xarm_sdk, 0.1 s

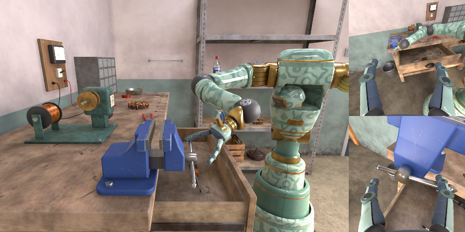R 530 -296 945, 61 -62 -48, -62 -76 20, 83, tips 0 -50 96, 0 49 97. L 331 124 1152, 21 -96 -21, -97 -18 -17, 83, tips 0 50 96, 0 -49 97. Camera 992 -191 1162, -90 -33 -27, -34 94 0
right.set_servo_cartesian([530.2, -296.2, 944.7, 157.6, -58.5, -19.7])
right.set_gripper_position(850)
right.move_thumb(0.0, -49.5, 96.4)
right.move_index(0.0, 49.0, 96.9)
left.set_servo_cartesian([331.0, 123.8, 1152.2, -140.2, -74.5, -118.4])
left.set_gripper_position(850)
left.move_thumb(0.0, 49.7, 96.4)
left.move_index(0.0, -49.4, 96.7)

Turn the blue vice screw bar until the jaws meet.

right.set_servo_cartesian([527.1, -297.5, 905.1, 157.7, -58.3, -19.9])
left.set_servo_cartesian([331.1, 123.7, 1152.1, -140.0, -74.5, -118.5])
